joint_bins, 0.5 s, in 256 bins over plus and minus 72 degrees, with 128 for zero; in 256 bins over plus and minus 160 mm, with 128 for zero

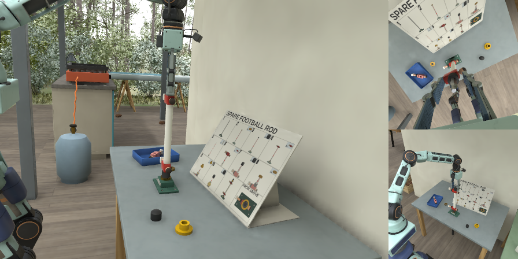R joints -20 53 -63 77 46 77 -28, 591 -141 354, 0 0 -100, -25 -97 0, 56. Torso joints 408. Base. Camera 312 -1081 453, 36 90 -23, 93 -35 7

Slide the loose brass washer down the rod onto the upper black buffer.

130 127 128 121 126 133 131 103 128 128 128 128
